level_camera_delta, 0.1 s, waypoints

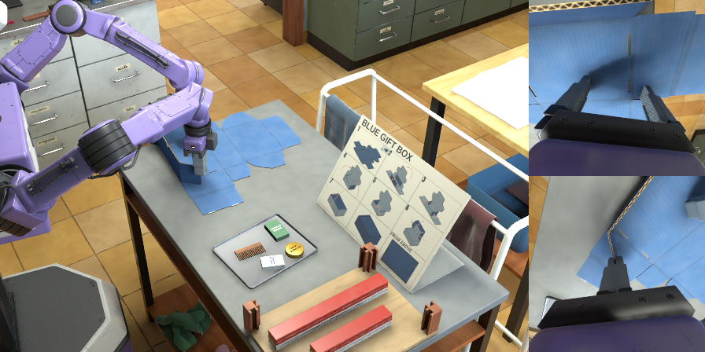R -179 1084 1356, -1 100 0, 22 1 97, 1. L -217 1125 1549, 1 100 0, -20 0 98, 90. Base. Camera 1140, -1 63 77, 100 1 0

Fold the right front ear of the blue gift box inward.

R498506543501413499499 L499525500500502501501 B500500500
